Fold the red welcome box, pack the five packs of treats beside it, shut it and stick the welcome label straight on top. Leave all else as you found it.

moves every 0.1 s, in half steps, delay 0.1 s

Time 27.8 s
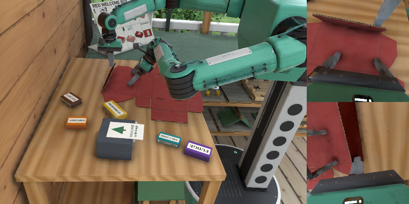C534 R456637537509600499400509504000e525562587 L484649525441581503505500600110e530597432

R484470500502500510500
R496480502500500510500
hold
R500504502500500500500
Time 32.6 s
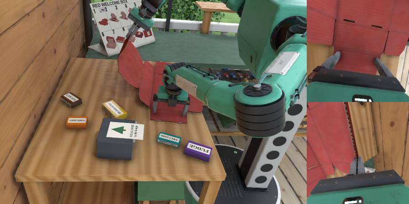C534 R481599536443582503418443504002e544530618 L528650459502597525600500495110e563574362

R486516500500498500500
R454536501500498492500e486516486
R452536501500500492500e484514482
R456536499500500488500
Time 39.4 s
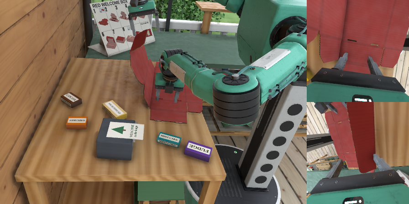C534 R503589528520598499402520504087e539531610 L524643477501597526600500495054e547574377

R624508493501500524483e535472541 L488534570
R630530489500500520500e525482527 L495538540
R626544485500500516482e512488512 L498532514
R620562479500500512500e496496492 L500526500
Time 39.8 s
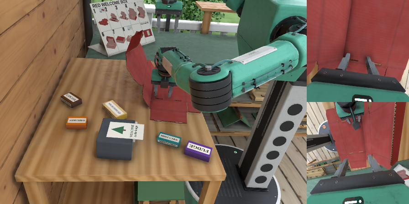C534 R527591527502600500400502504053e545526616 L522649489501597525600500496050e541577387

R611578477500500508482e481506472 L502526498
R605588475500500506500e469514455 L502528498
R599590474500500506483e458518437
R597592474500500506500e452524419
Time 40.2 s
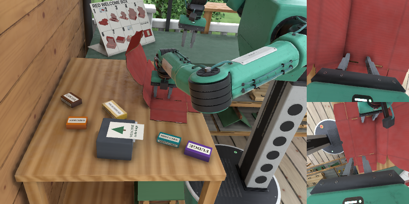C534 R550606522494600501400494505017e539527607 L522650489501597526600500496050e541578387

R593596474502500506490e443536399
R579604478508500506500e443548373
R564614482514502508500
R542624489510502520500
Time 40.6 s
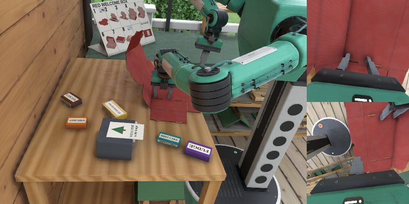C534 R568627517488599505401488504000e528537582 L522650489501597526600500496050e541578387

R524620495505502532500
R512576500501500524500
R504528500
hold
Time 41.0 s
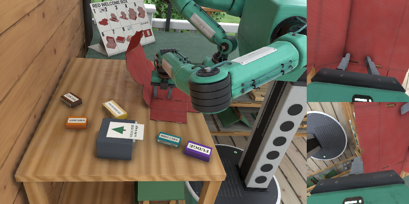C534 R572646516473596509404472504000e524550563 L522650489501597526600500496050e541578387

hold
R500502500
hold
R498522500496500502500
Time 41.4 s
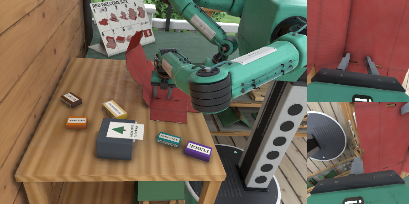C534 R572646516473596509404472504000e524550563 L522650489501597526600500496050e541578387

R494560498488498506500
R488568496486498506500
R480540498
R478504501496500502500
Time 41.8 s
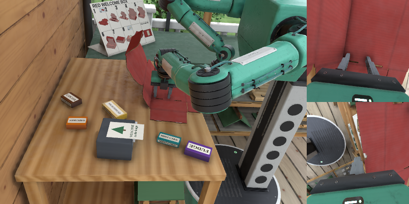C534 R570656516469595502405469505000e523559564 L522650489501597526600500496050e541578387

R488486502e500474512
R496478502500500500500
R494472502
R490468502
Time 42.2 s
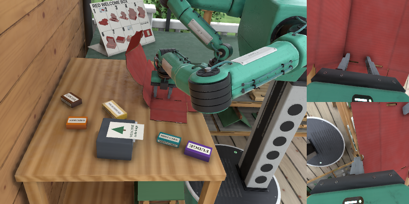C534 R568652516469595502405469506000e524554566 L522650489501597526600500496050e541578387

R484464502
R480462500500500498500
R474462501500500494500
R466464501500500486500
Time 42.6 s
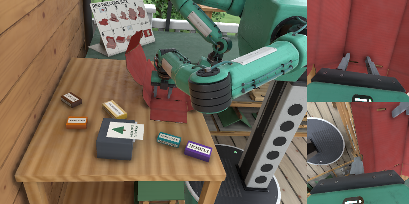C534 R565644517472596502404472506000e525545573 L521650489501597526600500497050e541578387

R458464503500500482500
R450468501498500484500
R446480501
R444492501e513478534
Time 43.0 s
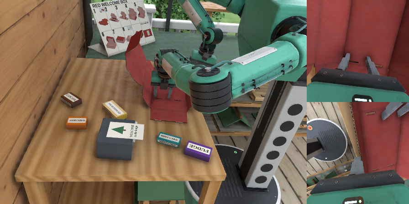C534 R557638517483598501402483506000e528537586 L521650489501597526600500497050e541578387

R442504503
R442514503
R444524503
R456530503500500498500
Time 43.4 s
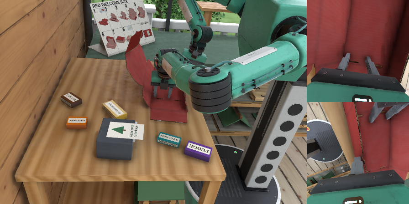C534 R546639517483598501402483506000e530536591 L521650489501597526600500497050e541578387

R470528503500500496500
R482522502
hold
hold
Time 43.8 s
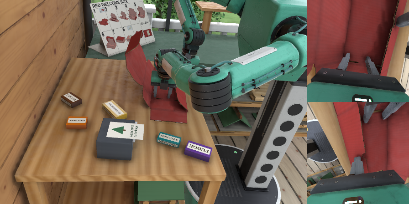C534 R542642518484599500401484506000e530538592 L521650489501597526600500497050e541578387

hold
hold
hold
R540488499502498498500
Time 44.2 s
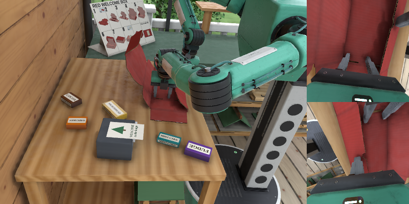C534 R541642518484599500401484506000e529539592 L521650489501597526600500497050e541578387

R584472498500498494500e501480478
R612486497498502490500
R608512503494510484500
R574520518486528480500
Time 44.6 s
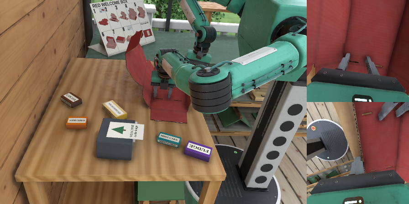C534 R561640517490600499401490508000e528539589 L521650489501597526600500497050e541578387

R533512533477546479500
R509504544473554477500
R503502544473556475500e562536643
R499504544475556473500e573530638
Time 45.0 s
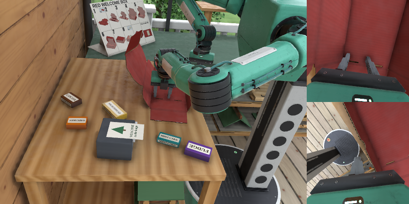C534 R565641525503598483410510543000e536548614 L521650489501597526600500497050e541578387

R499504544475556471500
R497504546473554473500
R497504546471554473500
R499506550471554475500e639556621
